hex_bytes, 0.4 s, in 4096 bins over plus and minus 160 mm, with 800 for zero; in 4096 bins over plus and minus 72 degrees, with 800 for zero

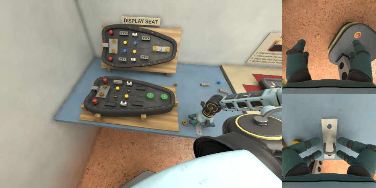R 352 663 311, 0 100 0, 99 0 -13, 36, tips 19 -26 111, 19 26 111, -19 26 110, -19 -26 111. L -286 967 -219, 0 100 0, 54 0 84, 112, tips 19 66 131, 19 -66 131, -19 -66 131, -19 66 131. Base. Head -29 50. Camera 1453, 0 77 64, 100 0 0

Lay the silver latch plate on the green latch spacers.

7FB7FD87A800800800AE9800800800800800800800800800800800800800800800800800800000800800800800800800800800800800800800800800800800800
